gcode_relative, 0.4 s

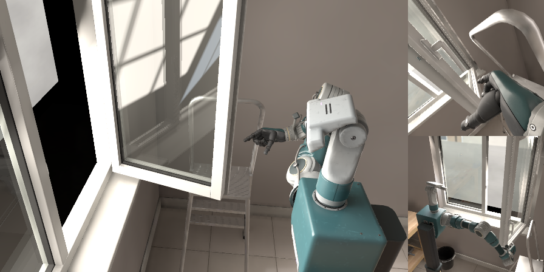R 169 -620 1166, 65 66 -36, 71 -70 1, 70, tips 15 -12 123, 15 102 125, 6 44 74, -10 40 66, -22 39 60. Camera 320 670 2041, 4 -84 -55, -100 -8 4

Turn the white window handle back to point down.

G91 G1 X-10.8 Y2.0 Z-0.2 A-0.1 B0.6 C-0.7 S70.1
